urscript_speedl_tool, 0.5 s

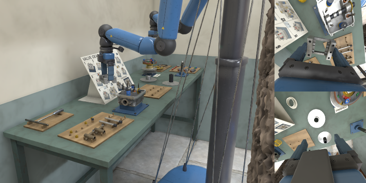R 126 220 1828, 0 100 0, 60 0 80, 94. L -156 294 1222, -1 100 0, 46 1 -89, 84. Base. Camera 484, 0 30 95, 100 0 0

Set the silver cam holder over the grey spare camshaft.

speedl(in_tool([0.000, 0.000, 0.000, 0.00, 0.00, 0.00]), a=5) # right
rq_move(0) # right
speedl(in_tool([0.193, 0.081, 0.000, 0.00, 0.01, -1.13]), a=5) # left
rq_move(55) # left
set_base([0.000, 0.000, 0.000])
